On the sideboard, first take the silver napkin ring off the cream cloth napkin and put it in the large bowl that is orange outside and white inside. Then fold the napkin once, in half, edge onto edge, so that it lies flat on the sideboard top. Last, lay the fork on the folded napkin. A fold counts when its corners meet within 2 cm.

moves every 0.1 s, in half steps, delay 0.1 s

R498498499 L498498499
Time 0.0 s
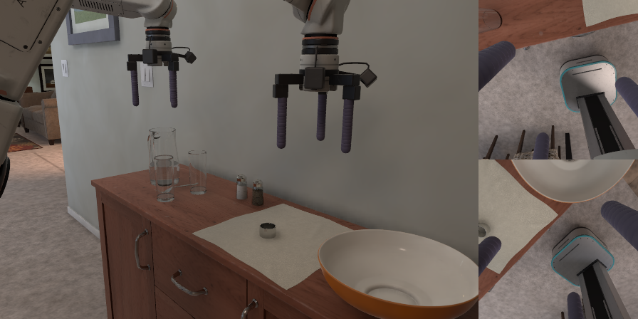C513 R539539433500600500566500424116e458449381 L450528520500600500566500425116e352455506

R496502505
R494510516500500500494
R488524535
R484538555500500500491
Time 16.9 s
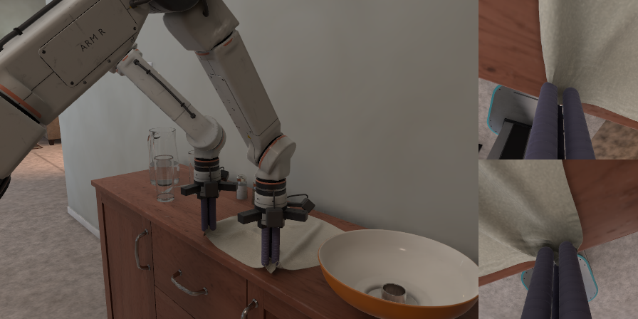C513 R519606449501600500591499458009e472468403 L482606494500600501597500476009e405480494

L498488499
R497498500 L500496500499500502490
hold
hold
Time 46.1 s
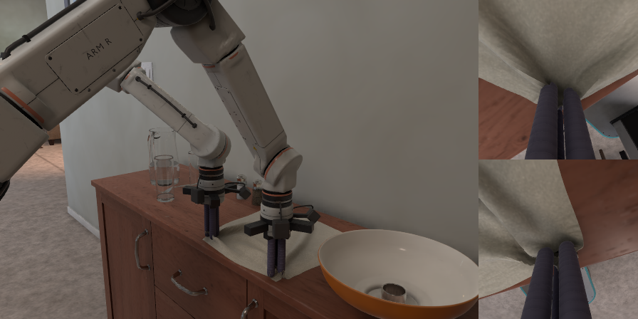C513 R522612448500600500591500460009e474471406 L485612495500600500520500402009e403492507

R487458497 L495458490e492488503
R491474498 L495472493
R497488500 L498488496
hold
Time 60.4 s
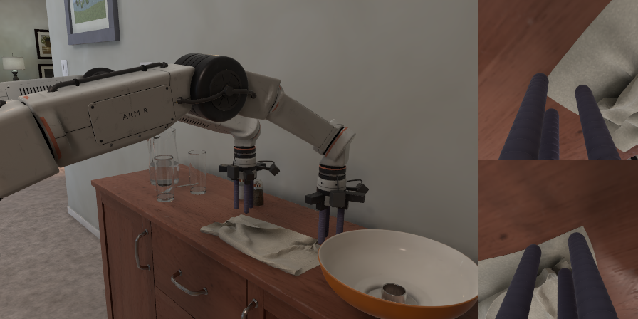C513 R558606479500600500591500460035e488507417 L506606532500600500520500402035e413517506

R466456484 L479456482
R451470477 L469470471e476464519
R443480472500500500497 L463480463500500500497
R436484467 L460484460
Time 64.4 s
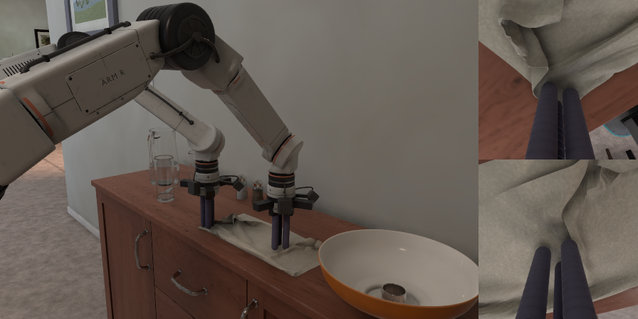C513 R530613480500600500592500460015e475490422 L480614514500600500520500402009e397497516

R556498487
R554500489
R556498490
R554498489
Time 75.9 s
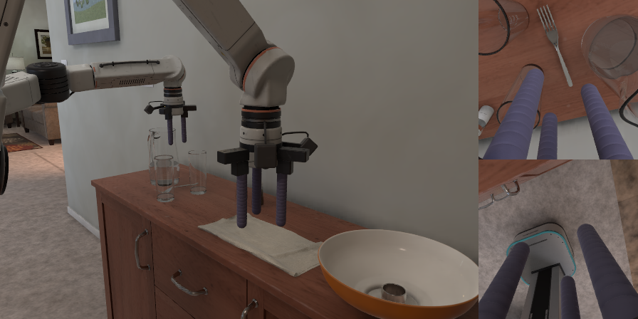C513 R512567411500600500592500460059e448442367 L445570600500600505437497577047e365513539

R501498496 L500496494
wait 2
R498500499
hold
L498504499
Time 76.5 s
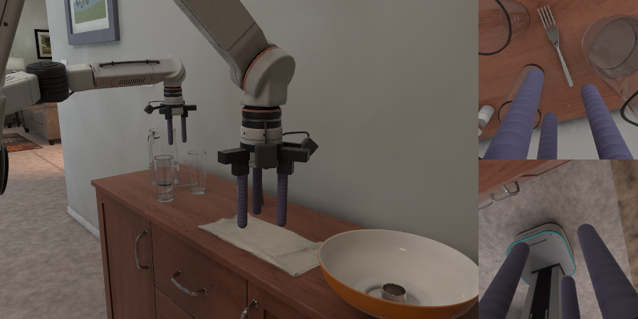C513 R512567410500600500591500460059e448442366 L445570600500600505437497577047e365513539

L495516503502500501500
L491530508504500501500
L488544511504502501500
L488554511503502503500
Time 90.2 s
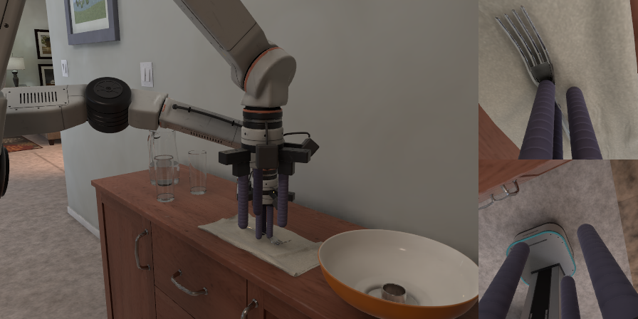C513 R512567410500600500591500460059e448442366 L519614494500600500417500444017e423525491

hold
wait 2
L496498502
L495498503
hold
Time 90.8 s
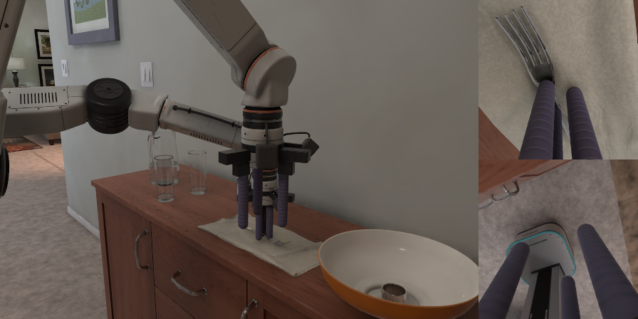C513 R512567410500600500591500460059e448442366 L519614494500600500417500444017e423525491

hold
hold
L496496499500500500510
L496496499500500500507
hold
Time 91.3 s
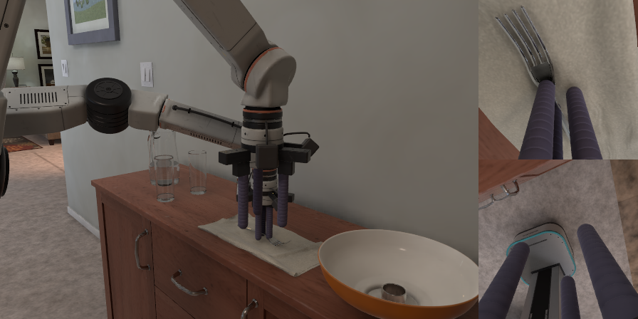C513 R512567410500600500591500460059e448442366 L519613494500600500417500444026e423525491

hold
L497498500500500500510
Le501516498
L496496499
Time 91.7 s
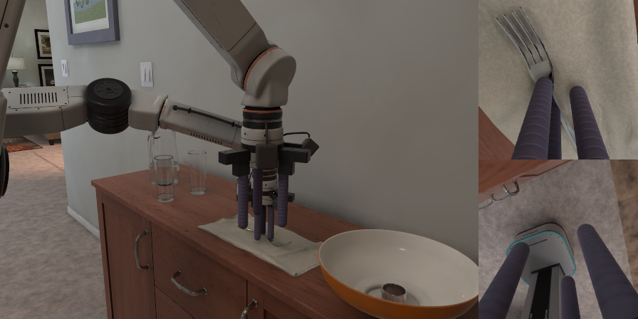C513 R512567410500600500591500460059e448442366 L519613494500600500417500444024e423525491

hold
hold
hold
L496498499500500500508
L496494499
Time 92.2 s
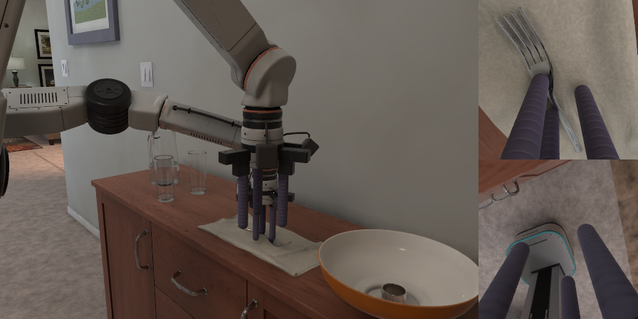C513 R512567410500600500591500460059e448442366 L519613494500600500417500444038e423525491

L496486502
L496474502
L494456500
L493432499
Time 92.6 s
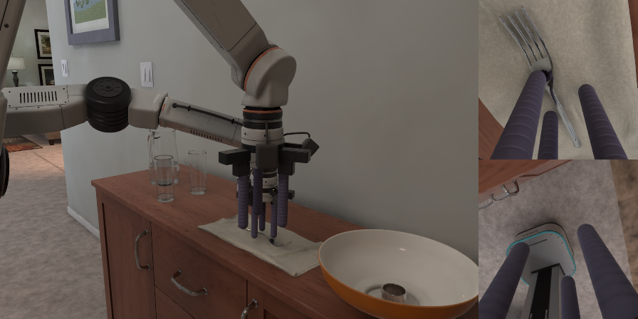C513 R512567410500600500591500460059e448442366 L519610494499600500417500444042e422522492

L479418500500500500507e480452523
L461412503e465438541
L444418507500500500518e457430547
L434428506e447434549
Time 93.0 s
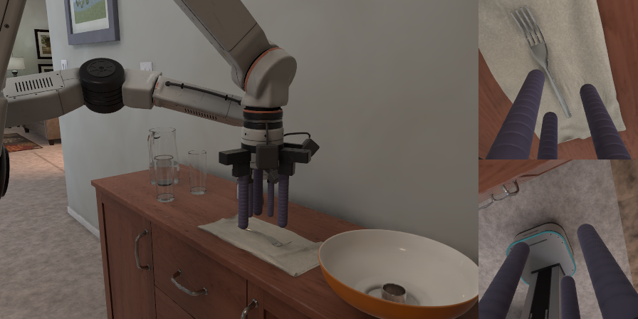C513 R512567410500600500591500460059e448442366 L513592495500600501417501444054e414506500

L427434506499500502510e441438547
L423432507
L420430507499500502509
L420432507
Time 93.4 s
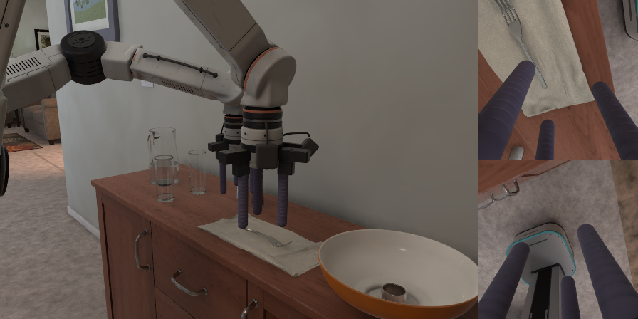C513 R512567410500600500591500460059e448442366 L497577496501600501417501444074e399491510

L431440507499500502503
L451458505
L470478504
L487492502
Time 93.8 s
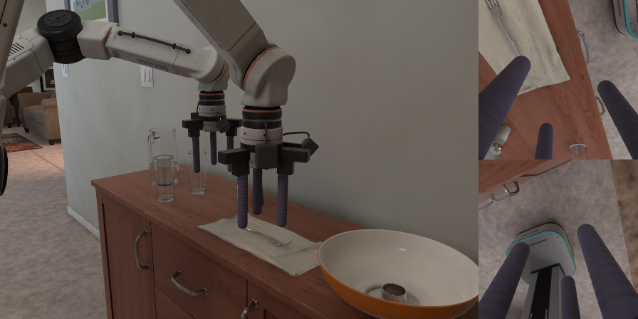C513 R512567410500600500591500460059e448442366 L485566497501600500417501444081e389482514

hold
L497498500
hold
hold
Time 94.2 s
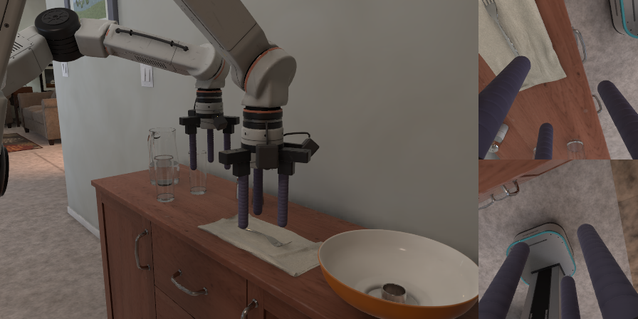C513 R512567410500600500592500460059e448442366 L484566498500600500417500444081e389482514

hold
hold
hold
hold
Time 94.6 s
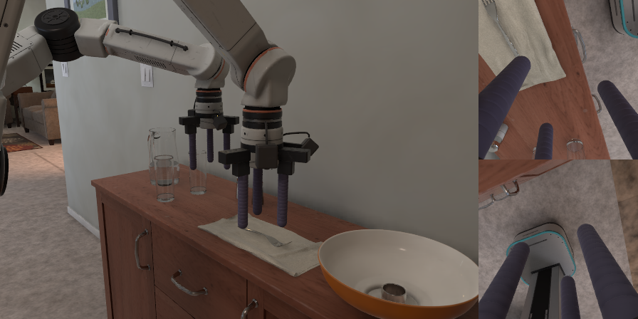C513 R512567410500600500592500460059e448442366 L484565498500600500417500444081e389482514

hold
hold
hold
hold
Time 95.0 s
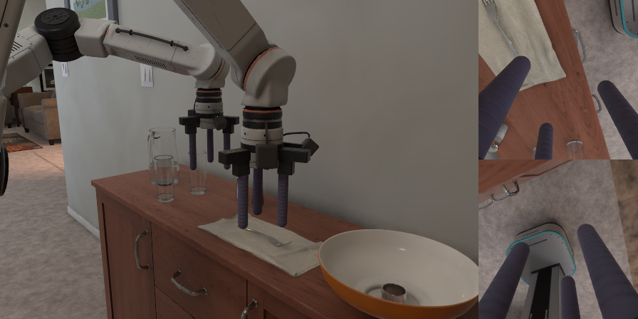C513 R512567410500600500592500460059e448442366 L484565498500600500417500444081e389482514

done
